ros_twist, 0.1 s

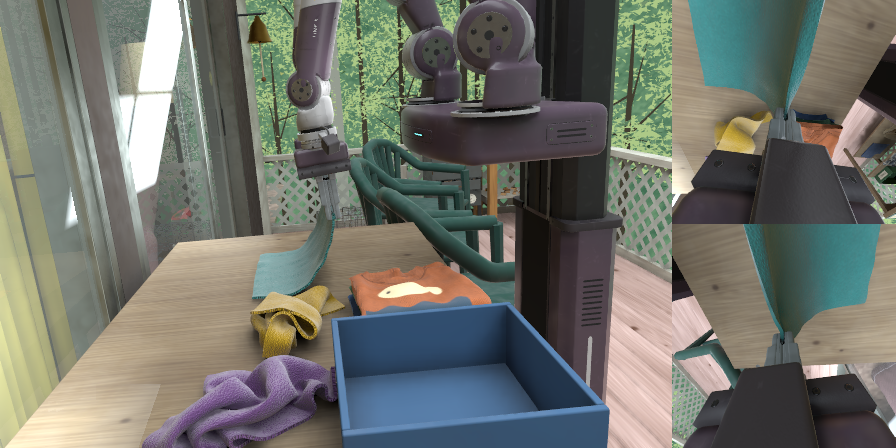R 311 -186 148, -11 0 -99, 99 0 -11, 4. L 311 44 150, -11 1 -99, -99 0 11, 4. Base. Camera 358 971 373, -5 -96 -26, -99 8 -8

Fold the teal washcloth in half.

right_twist: {linear: {x: -0.054, y: -0.005, z: -0.040}, angular: {x: 0.00, y: 0.00, z: 0.00}}
right_gripper: {position: 0.000}
left_twist: {linear: {x: -0.047, y: -0.002, z: -0.034}, angular: {x: -0.04, y: 0.12, z: -0.03}}
left_gripper: {position: 0.000}
cmd_vel: {linear: {x: 0.000, y: 0.000}, angular: {z: 0.00}}
